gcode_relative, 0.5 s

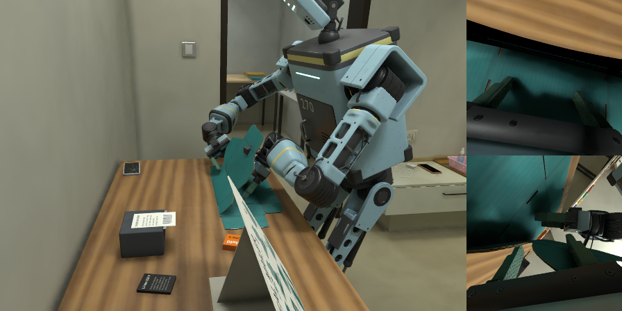R 377 -157 856, -14 93 -34, -79 11 60, 76. L 354 -26 798, 58 -7 -81, -12 -99 0, 110. Base. Camera 718 1097 1333, -26 -91 -33, -96 27 2

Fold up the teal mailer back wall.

T1 G91 G1 X68.7 Y-23.7 Z22.2 A0.0 B0.0 C0.0 S75.9
T2 G91 G1 X0.0 Y0.0 Z0.0 A0.0 B0.0 C0.0 S110.0
